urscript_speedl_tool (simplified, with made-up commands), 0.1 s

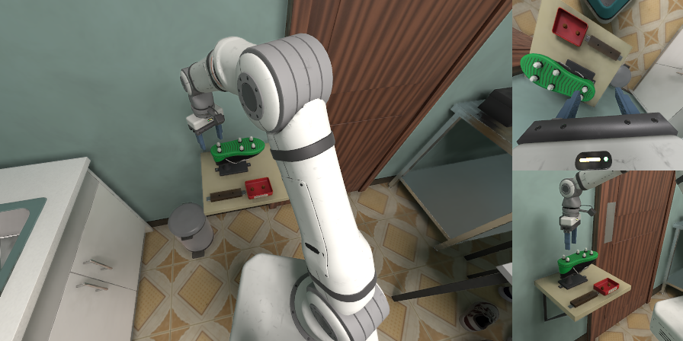R -159 503 522, 0 100 -1, -70 0 -71, 65. Camera 749, 0 79 61, 100 0 0

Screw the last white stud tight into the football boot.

halt
